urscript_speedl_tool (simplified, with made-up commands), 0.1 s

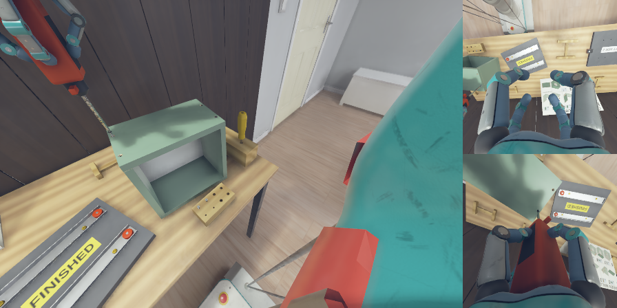R -266 60 268, -4 100 0, -88 -4 -47, 34, tips 0 -24 120, 24 0 120, 0 23 122, -24 0 121. L -394 -62 -106, 0 100 0, -5 0 -100, 48, tips 0 31 123, 31 0 123, 0 -30 123, -30 0 123. Base. Head -46 46. Camera 460, 0 72 70, 100 0 0

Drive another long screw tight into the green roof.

right: speedl(in_tool([0.000, 0.000, 0.004, 0.00, 0.00, 0.00]), a=5)
right: rq_move(216)
right: set_thumb([0.000, 0.000, 0.000])
right: set_index([0.000, 0.000, 0.000])
right: set_middle([0.000, 0.000, 0.000])
right: set_ring([0.000, 0.000, 0.000])
left: speedl(in_tool([0.000, 0.000, 0.000, 0.00, 0.00, 0.00]), a=5)
left: rq_move(158)
left: set_thumb([0.000, 0.000, 0.000])
left: set_index([0.000, 0.000, 0.000])
left: set_middle([0.000, 0.000, 0.000])
left: set_ring([0.000, 0.000, 0.000])
set_base([0.000, 0.000, 0.00])
set_head([0.00, 0.00])
